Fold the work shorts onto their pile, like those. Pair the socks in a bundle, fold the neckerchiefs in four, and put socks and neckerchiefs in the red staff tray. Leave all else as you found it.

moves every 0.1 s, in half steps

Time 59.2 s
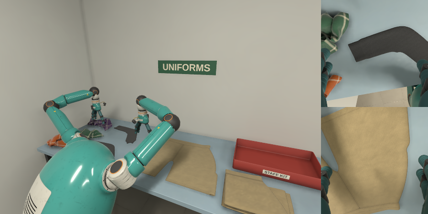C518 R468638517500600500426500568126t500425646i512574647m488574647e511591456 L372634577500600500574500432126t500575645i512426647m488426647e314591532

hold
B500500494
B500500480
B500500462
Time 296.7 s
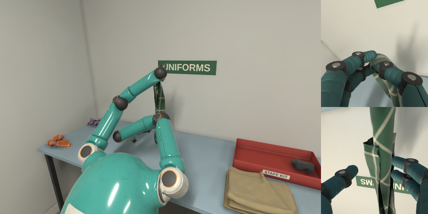C518 R474630531571508570429500571050t500466646i512533647m488533647e497593469 L491551559485528595591541502000t500504646i512495646m488497647e438577502

R467500517499522502500e429522494 L494502498504482500500
R470502516498520499500e432526493 L496500499504484501500
R473502513500518500500e441528492 L498500499504486501500
R480500512500514500500e458524492 L498500499504488501500
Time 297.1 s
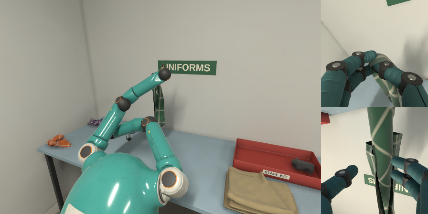C518 R468631534580508559440500580050t500466646i512533647m488533647e482599467 L490552558475526593590541513000t500504646i512495646m488497647e443578499

R486500508499510502500e470518495 L498500499502492501500e507494488
R492500503 L500500500502496501500
hold
hold
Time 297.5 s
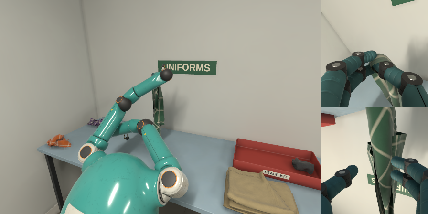C518 R465630535584509554446500584050t500466646i512533647m488533647e477601466 L489551558470524592589541518000t500504646i512495646m488497647e444577498

hold
hold
hold
hold
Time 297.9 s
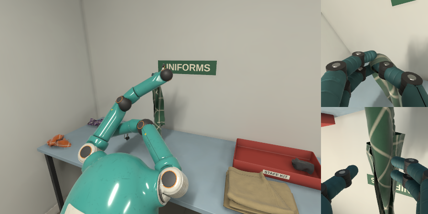C518 R465630535583509554445500584050t500466646i512533647m488533647e478601466 L489551558470524592589541518000t500504646i512495646m488497647e444577498

hold
hold
hold
hold
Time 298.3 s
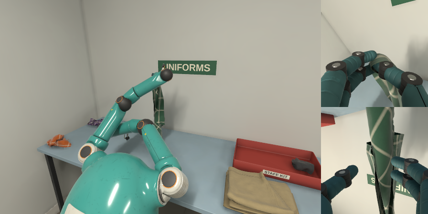C518 R465630535583509555445500584050t500466646i512533647m488533647e478601466 L489552558470524592589541518000t500504646i512495646m488497647e444577498

hold
hold
hold
hold
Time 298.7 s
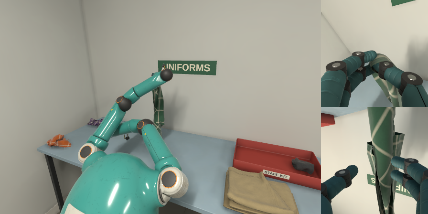C518 R465630535583509555445500584050t500466646i512533647m488533647e478601466 L489551558470524592589541518000t500504646i512495646m488497647e444577498

hold
hold
hold
hold
hold
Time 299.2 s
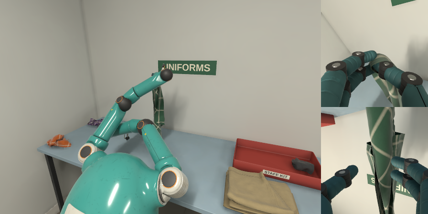C518 R465630535583509554445500584050t500466646i512533647m488533647e478601466 L489551558470524592589541518000t500504646i512495646m488497647e444577498

hold
hold
hold
hold
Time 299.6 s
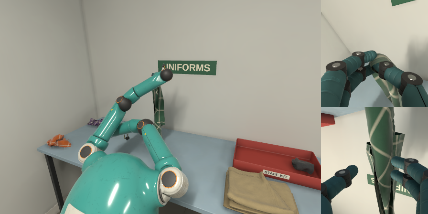C518 R465630535583509555445500584050t500466646i512533647m488533647e478601466 L489551558470524592589541518000t500504646i512495646m488497647e444577498

L500500500498500506500
L500500500496502511500
L500500500495506519500
L498500499492506525500
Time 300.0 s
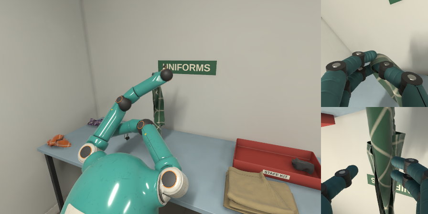C518 R466630535583509555445500584050t500466646i512533647m488533647e478601466 L489551558470524592586549515000t500504646i512495646m488497647e444577498

L500500500492506527500
L501500498492508527500
L500500500492508527500
L499500502490508526500
